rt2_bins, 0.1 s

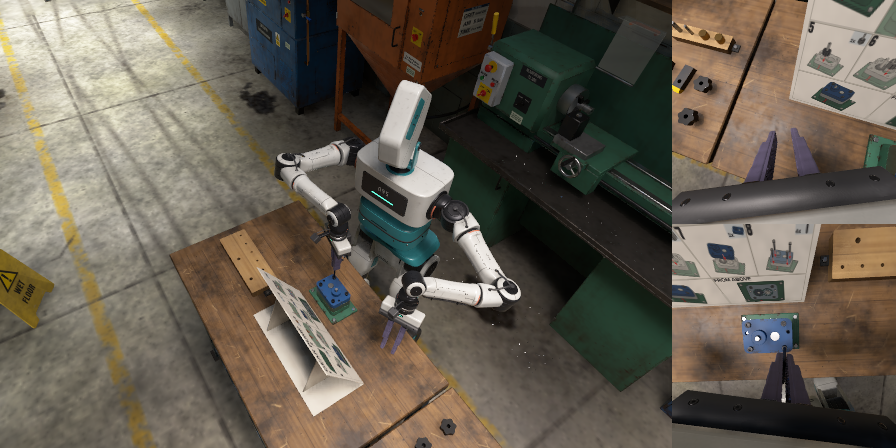R 400 19 1039, 0 1 -100, -40 -92 -1, 6. L 489 342 1001, 34 8 -94, 22 -98 0, 26. Base. Camera 1111 630 2310, -50 -44 -75, -69 72 4

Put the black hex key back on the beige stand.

0 128 128 128 127 129 127 255 128 128 128 128 128 128 203 128 128 128
